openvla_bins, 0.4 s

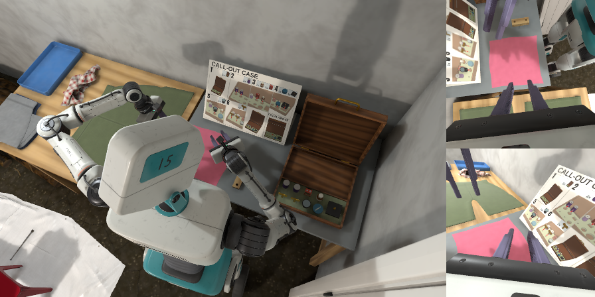R -24 -53 1325, -28 -41 87, 89 -45 7, 38. L -229 -69 1319, 39 53 75, -39 84 -39, 38. Base. Camera 2114, -8 -45 -89

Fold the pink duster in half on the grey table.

134 143 138 97 132 80 76 136 135 149 127 126 124 77 128 128 128
